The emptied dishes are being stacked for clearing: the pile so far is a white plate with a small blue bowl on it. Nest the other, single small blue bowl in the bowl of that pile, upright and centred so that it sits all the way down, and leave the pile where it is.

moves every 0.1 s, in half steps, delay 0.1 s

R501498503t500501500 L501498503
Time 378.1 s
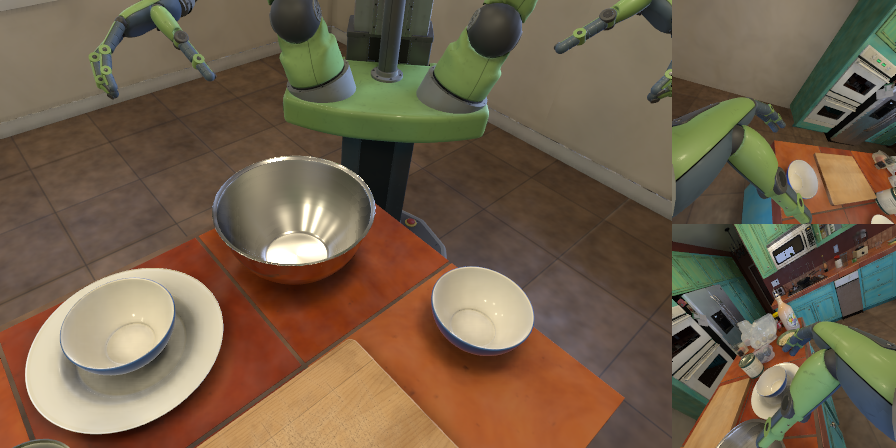C544 R440585411534552422410494457118t515472641i523610644m506610644e447515550 L597571403437555445430492571118t515527641i523390644m506390644e635517543

R514502499499498502500t500506502i500494500m500494500 L499498502
R538506493498496508500t500511502i500488500m500488500
R568510487497492514500t500511504i500488500m500488500
R592514481495488518500t500512501i500488500m500488500
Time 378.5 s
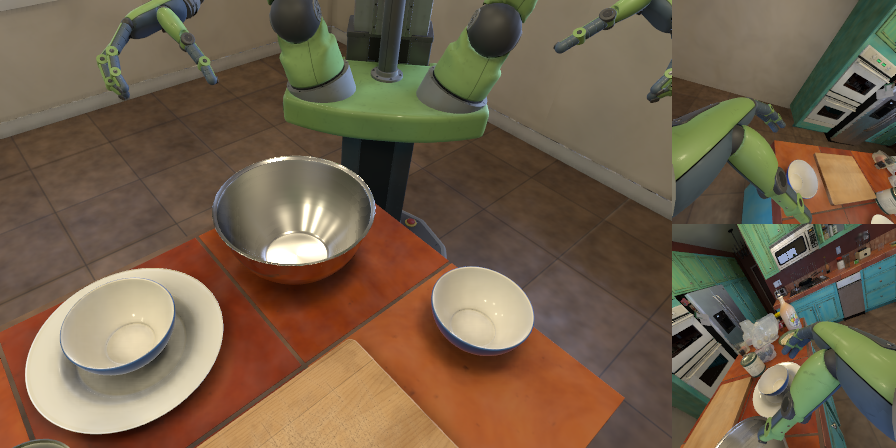C544 R444586411534552422411492456106t515481643i523601644m506602644e447515550 L596571403438555445430492571118t515527641i523390644m506390644e635517543

R610516477494484524500t500509499i500488500m500488500
R620520476492480528500t500505498i500488500m500488500
R625520474492478532500t500505500i500488500m500488500
R627520475491478534500t500506501i500488500m500488500
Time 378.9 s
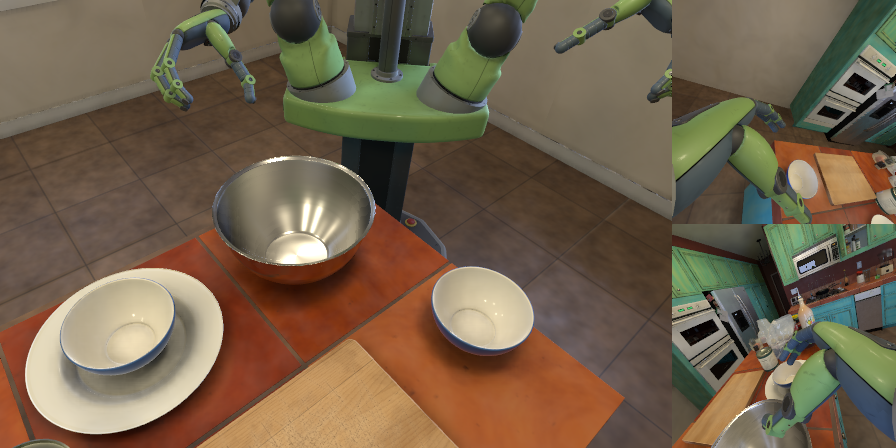C544 R463589406534555423418477447081t515491644i523586644m506587644e447514541 L597571403438555445430492571118t515527641i523390644m506390644e635517543

R625520474490476536500t500508499i500495500m500490500
R622520475490476536500t500508499i500495500m500495500
R617520477490476536500t500506501i500497500m500497500
R613520476490476536500t500510501m500499500
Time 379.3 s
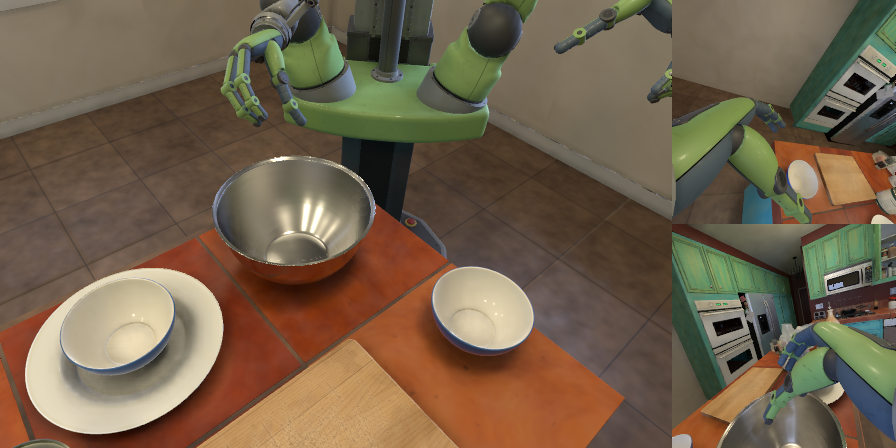C544 R485593401532558425434457439064t515498645i523577644m506576644e448515526 L597571403438555445430492571118t515527641i523390644m506390644e635517543

R611522475490476536500t500504501i500497500m500498500
R609524475490476536500t500512502i499491498m500495499
R612528474490476536500t500503500i500499500m500501500
R612530474490476536500t500507501i500498499m500499499
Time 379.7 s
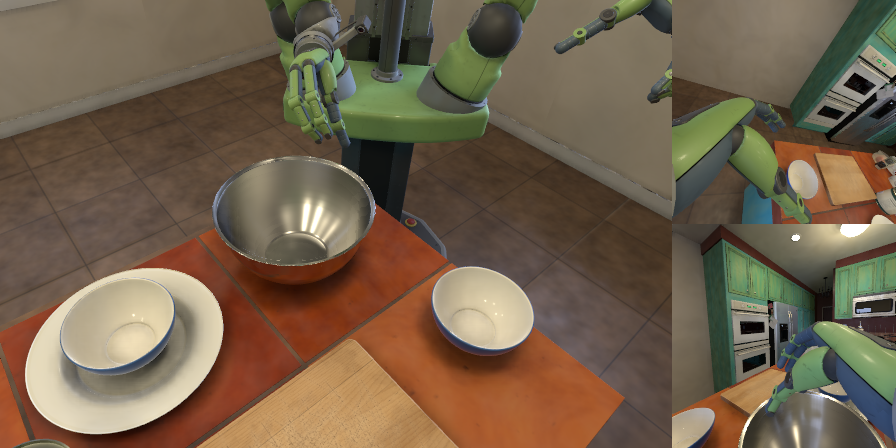C544 R505598397530561426455440433048t515508647i523570643m506572643e452517510 L597571403438556445430492571118t515527641i523390644m506390644e635517543

R610532473490476536500t500498499i501505501m500503500
R610536473490476536500
R612542469490476536500
R611548467490476536500i500501500
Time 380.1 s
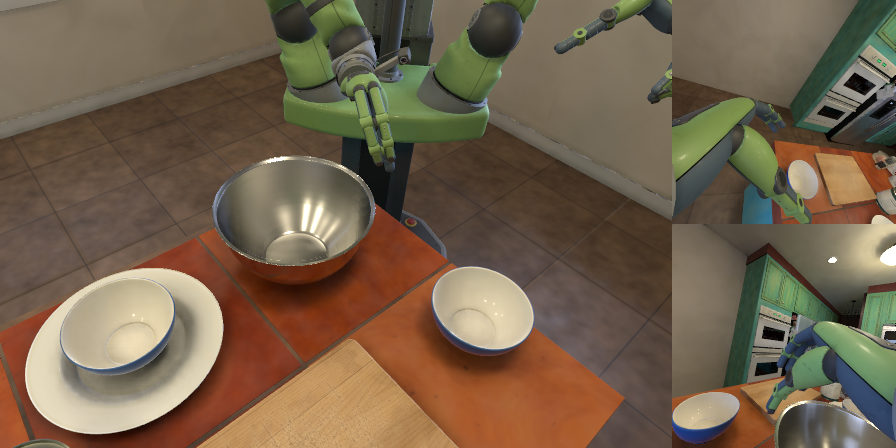C544 R525604391526563427480429432051t515509646i523574644m506575643e461521494 L597571403438556445430492571118t515527641i523390644m506390644e635517543

R606556464491478534500
R597562463491478529500
R582566465493482526500
R561566467493486521500
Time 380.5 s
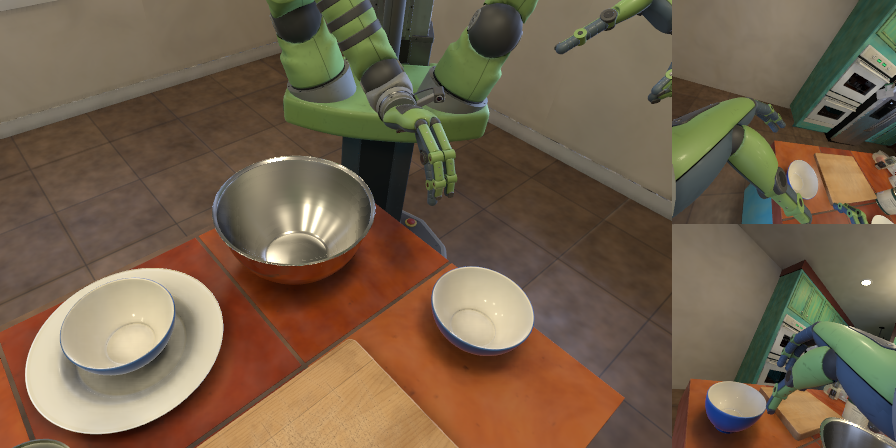C544 R544615384523564427505424435051t515508646i523574644m506575643e473529479 L597571403438555445430492571118t515527641i523390644m506390644e635517543

R542560473496488516500
R524552477496490512500
R512536486498494508500
hold
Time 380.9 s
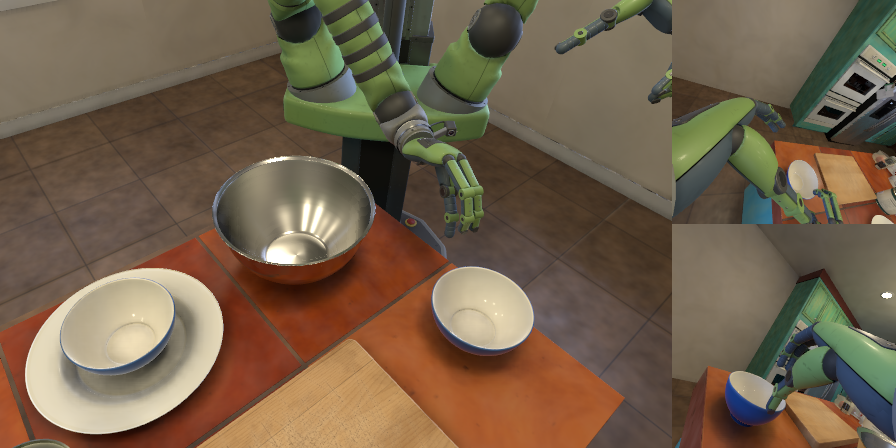C544 R552626379522564427517423438051t515508646i523574644m506575643e481537469 L597571403437555445430492571118t515527641i523390644m506390644e635517544

R500502500
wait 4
R498498504
R497496505
hold
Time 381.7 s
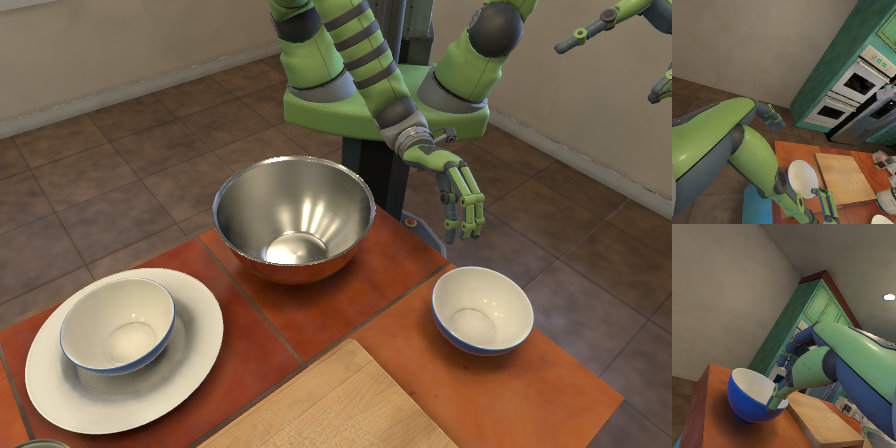C544 R552627378521564427518424438051t515508646i523574644m506575643e482539467 L597571403437555445430492571118t515527641i523390644m506390644e635517544

hold
hold
R500526491t500503500i500497500m500497500
R502552479t500505500i500495500m500496500
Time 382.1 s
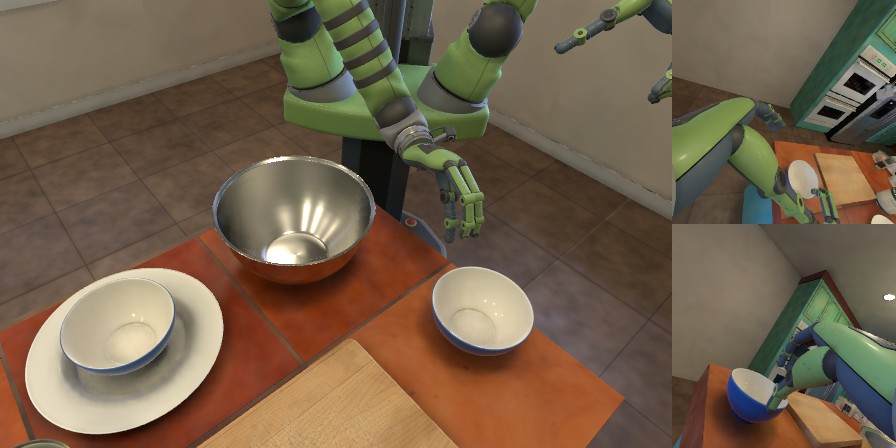C544 R552628378522564427518423438050t515509646i523574644m506574643e482539467 L597571403437555445430492571118t515527641i523390644m506390644e635517543

R504574471t500505500i500495500m500496500
R506570472t499505500i500495500m500496500
R505558478t499505500i500495500m500496500
R504542484498500499500t500505500i500495500m500496500
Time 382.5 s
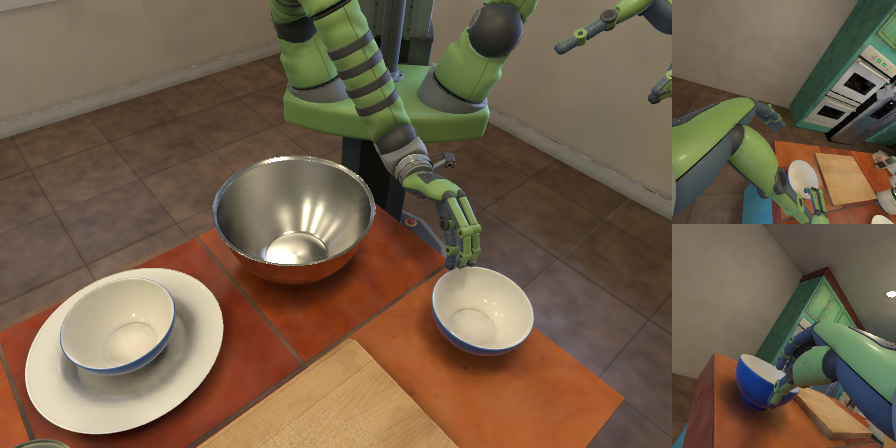C544 R553639373521565427518424438038t515516646i523568644m506569643e485547460 L597571403437555445430492571118t515527641i523390644m506390644e635517543

R502524492t500505500i500495500m500496500 L498498504
R499508497t500505500i500495500m500496501
Rt500505500i500495500m500496501
Rt500505500i500495500m500495500
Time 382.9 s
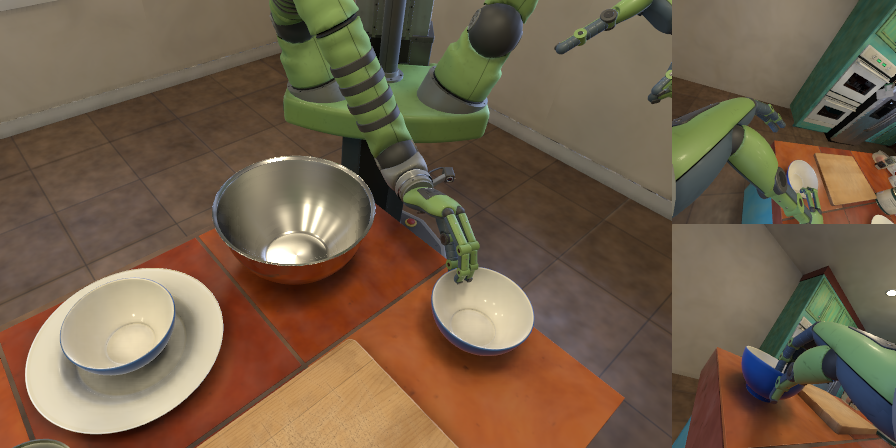C544 R554644371522564426518423439025t515523647i523561644m506564644e487552457 L597571403437555445430492571118t515527641i523390644m506390644e635517544

Rt499500500i500495500m500494500
Rt500499500i500495500m500495500
Ri500495500m500495500
Ri500495500m500495500
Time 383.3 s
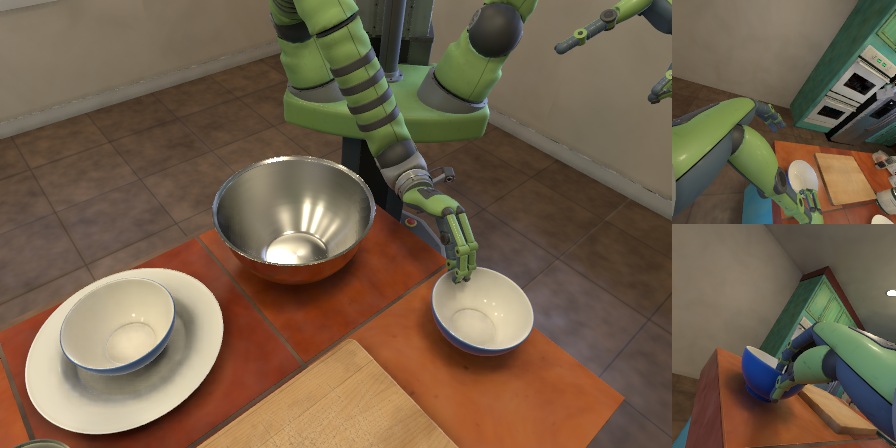C544 R554644371522564426518423439019t515522647i523555644m506558644e487552457 L597571403437555445430492571118t515527641i523390644m506390644e635517544

Ri500495500m500495500
Ri500495500m500495500
Ri500495500m500495500
Ri500499500m500494500
Rt500505500i499497498m500499498
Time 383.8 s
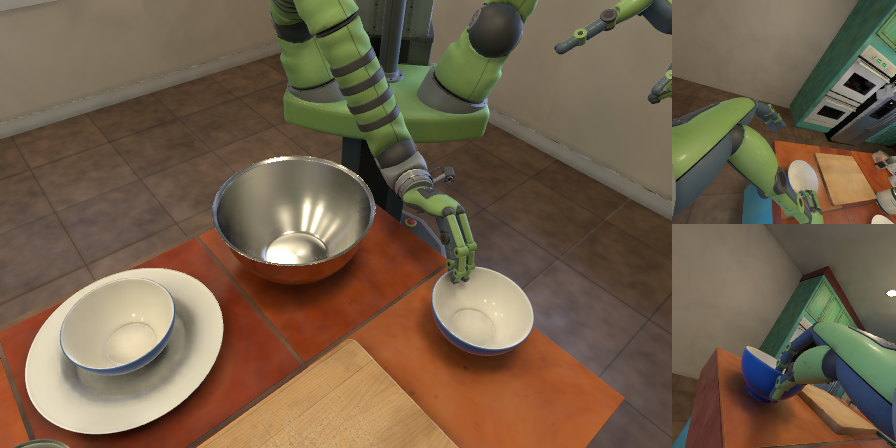C544 R554644371522564426518423439013t515522647i524549645m506551645e487552457 L597571403437555445430492571118t515527641i523390644m506390644e635517543

R498496504t501514500i498493496m500497497
R498484504t501522499i497488494m500495496
R496464503t501522499i497488494
R495440502t502522499i497487494m500492496
R492422502
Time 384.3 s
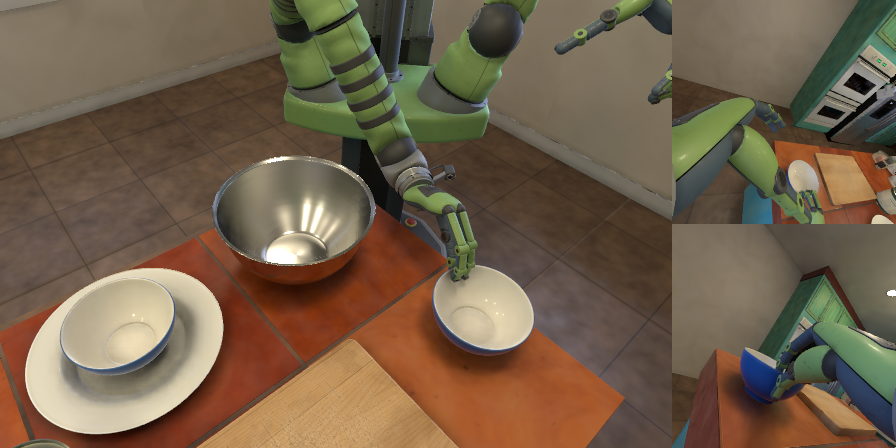C544 R554642371522564426518423438010t514525646i524549644m506551644e486550458 L597571403437555445430492571118t515527641i523390644m506390644e635517544

R486408501m499490495
R479404500t505521499
R475416500
R475432500
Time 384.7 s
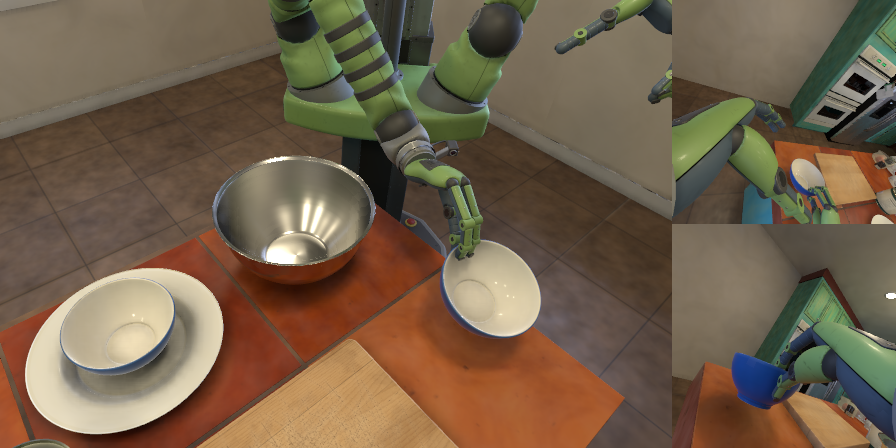C544 R552627371522564427518424438010t512526646i524548644m506552645e482541465 L597571403437555445430492571118t515527641i523390644m506390644e635517544

R483460502
R490480502
hold
hold
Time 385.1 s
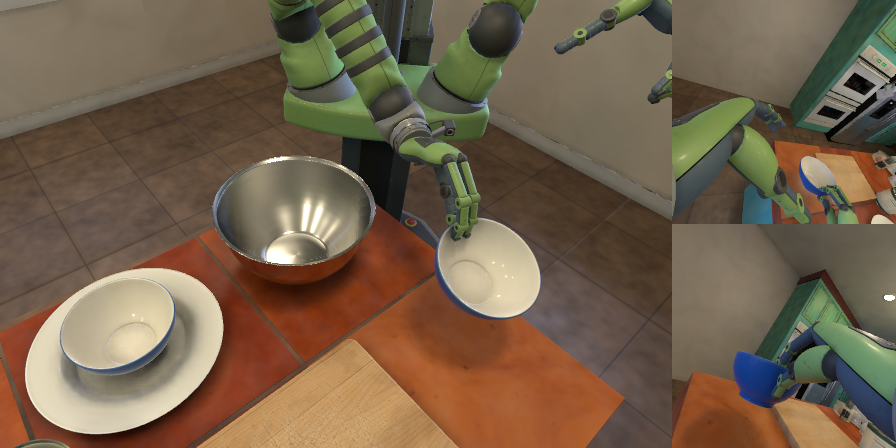C544 R549619371521565427518424438008t513526646i524548643m506551645e479536470 L597571403437555445430492571118t515527641i523390644m506390644e635517543

R484482500t506520499
R466468500496502498500
R445452497
R431448497496502498500
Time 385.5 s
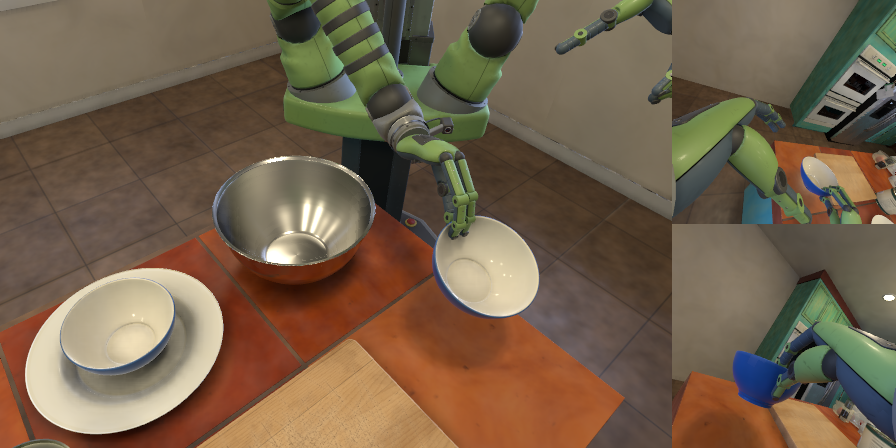C544 R547617370521564426518423438008t514526646i524548643m506551645e477535472 L597571403437555445430492571118t515527641i523390644m506390644e635517543

R412442496496502498500
R396442494494504499500
R381444493494506499500
R377452493494506499500
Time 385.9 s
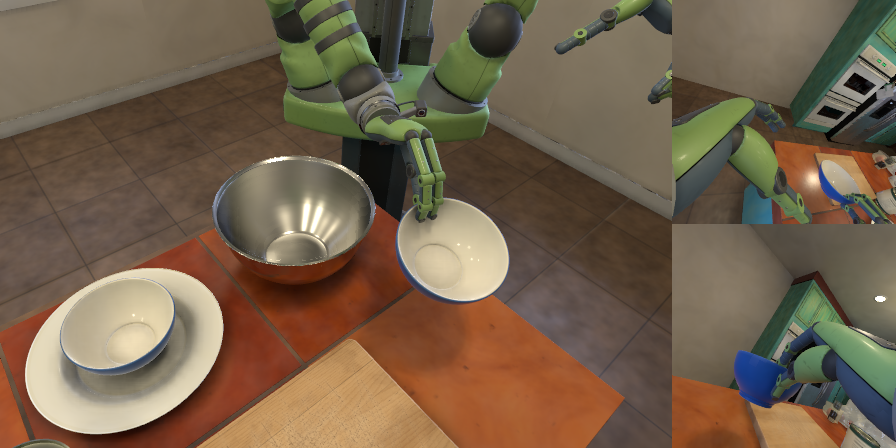C544 R532607369521563425516422439008t515526646i524548643m506551644e468529479 L597571403437555445430492571118t515527641i523390644m506390644e635517544

R370460492494506499500
R369468491492506498500
R366478492492506498500
R366484492492506498500
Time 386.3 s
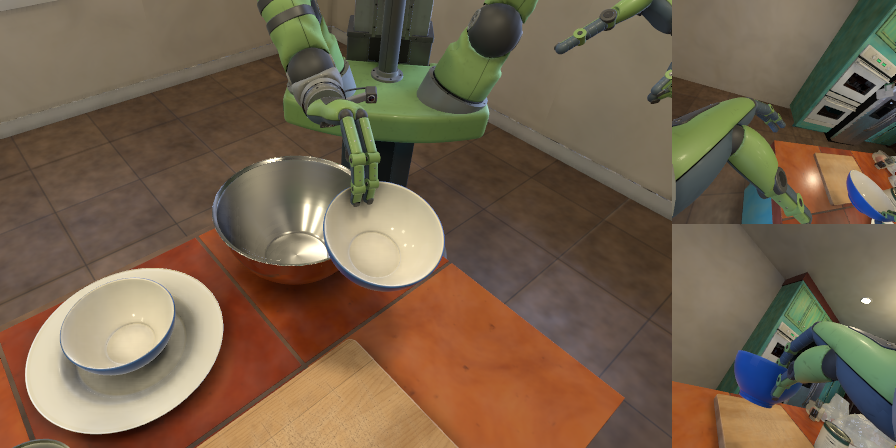C544 R509600367518560422514420442008t515526646i524548643m506551644e457526487 L597571403437555445430492571118t515527641i523390644m506390644e635517543

R364490491492506498500
R364496491492506498500
R364502491492506498500
R366506492492506498500m499491494
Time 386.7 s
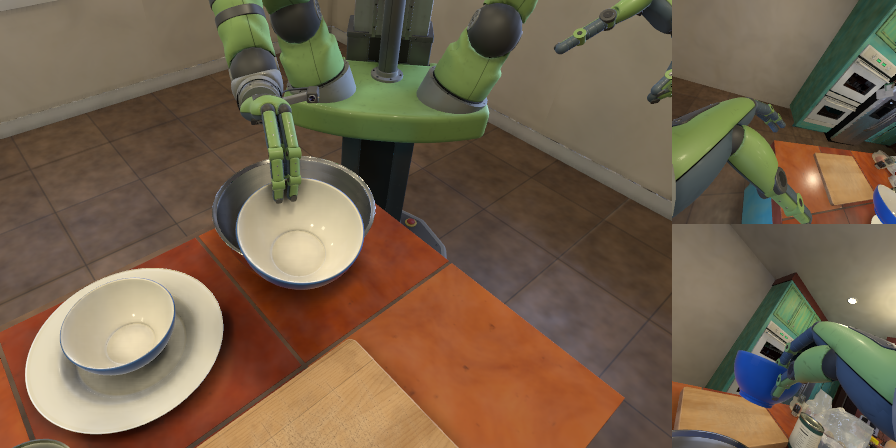C544 R485598365516557419511418444008t515526646i524548643m506551644e448527492 L597571403437555445430492571118t515527641i523390644m506390644e635517543

R369514491
R369520491494504499500
R370528492494506499500
R375532492492506498500
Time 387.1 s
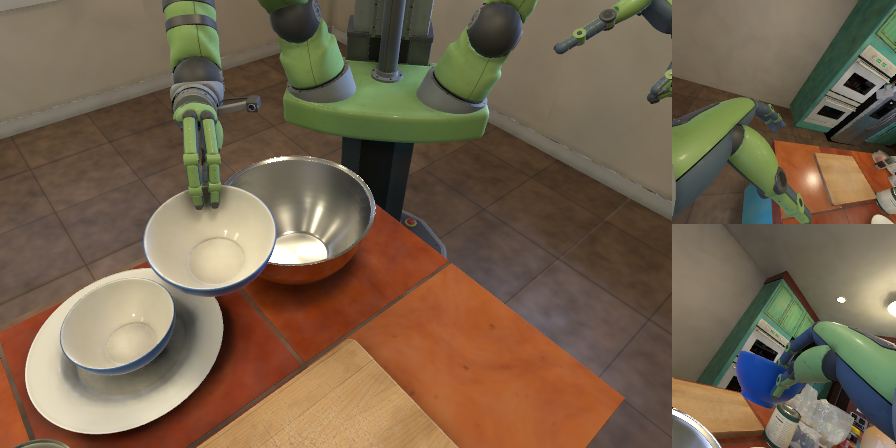C544 R461601363514554417509416447008t515526646i524548643m506550644e440530492 L597571403437555445430492571118t515527641i523390644m506390644e635517543

R386538493
R397542493494504499500
R414540495
R428538495496504500500
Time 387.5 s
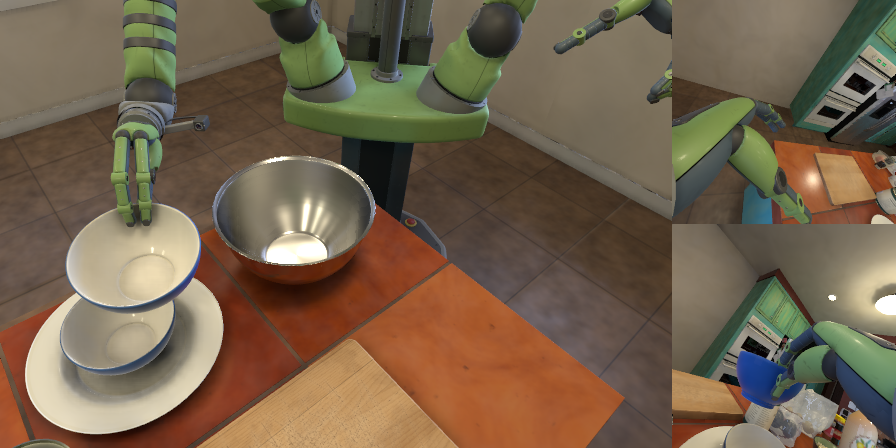C544 R439608361512551415507414449008t515526646i524548643m506550644e433536489 L596571403437555445430492571118t515527641i523390644m506390644e635517543

R445532497
R457528500496502498500
R475516500
hold
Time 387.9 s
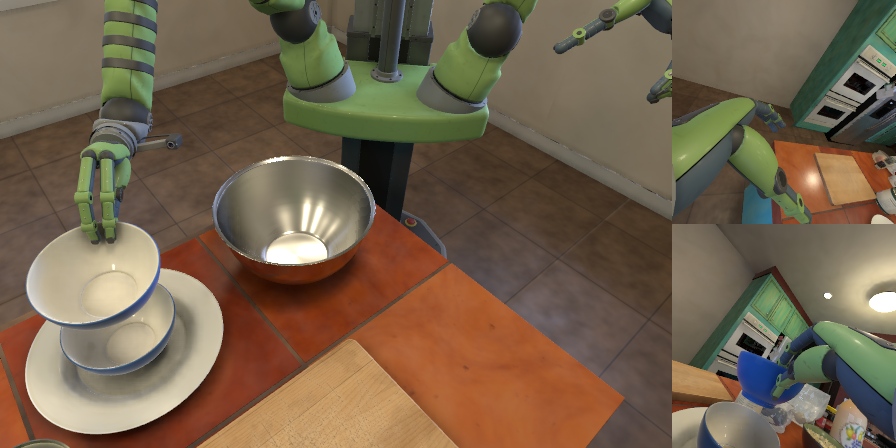C544 R427615360511550414506413450008t515526646i524548643m506550644e428543485 L596571403437556445430492571118t515527641i523390644m506390644e635517544

hold
hold
hold
hold
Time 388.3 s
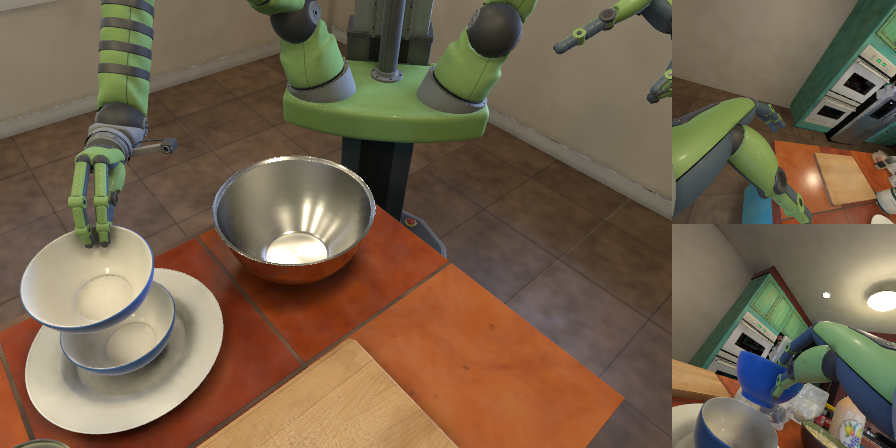C544 R426616360511550414505413450008t515526646i524548643m506550644e428543485 L596571403438556445430492571118t515527641i523390644m506390644e635517544

R503496504
R504496502
hold
R504496502
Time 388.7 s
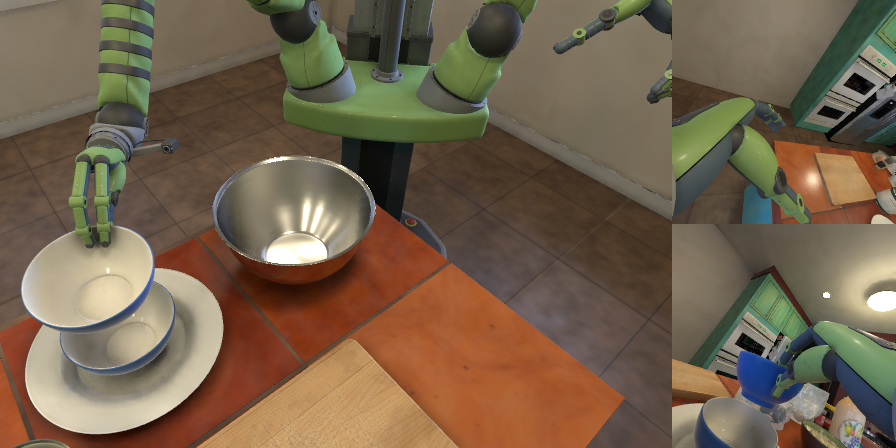C544 R426616360510550414505413450008t515526646i524548643m506550644e428543485 L596571403438556445430492571118t515527641i523390644m506390644e635517544

hold
hold
R503514504
R504532505
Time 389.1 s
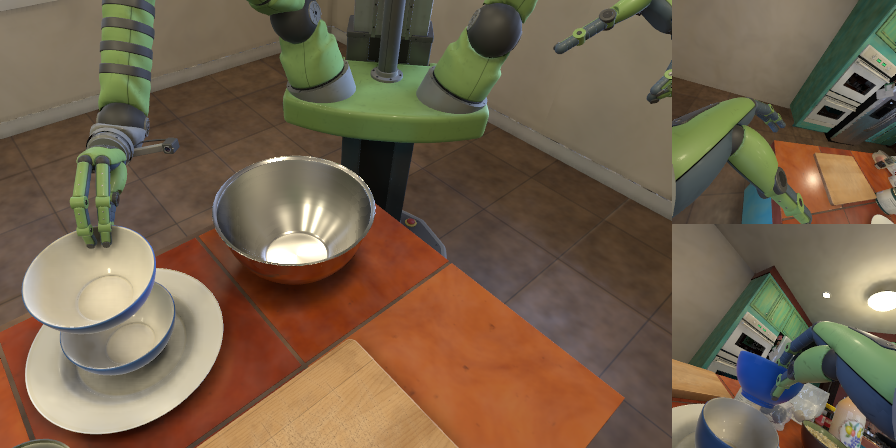C544 R427616360510550414505413450008t515526646i524548643m506550644e428543485 L596571403438556445430492571118t515527641i523390644m506390644e635517544

R504548505
R503546504
R503542504
R501534503
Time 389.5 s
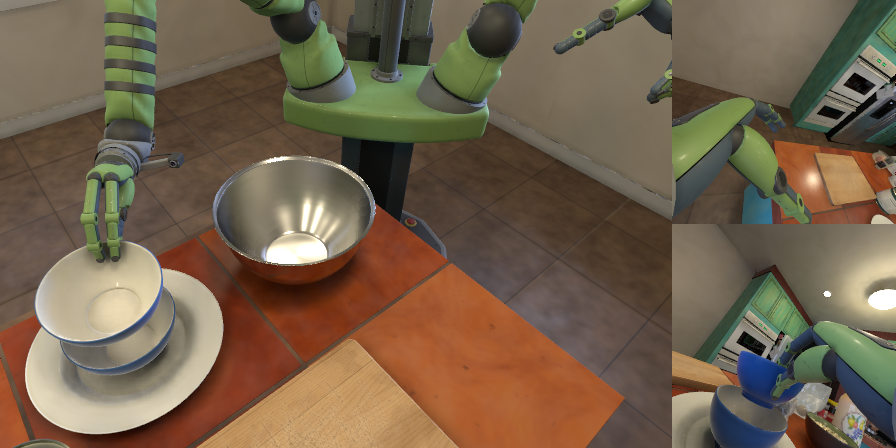C544 R427625360511550414505413450008t515526646i524548643m506550644e426548480 L596571403438556445430492571118t515527641i523390644m506390644e635517543

R500530504
R500524504
R501518503
R502512501
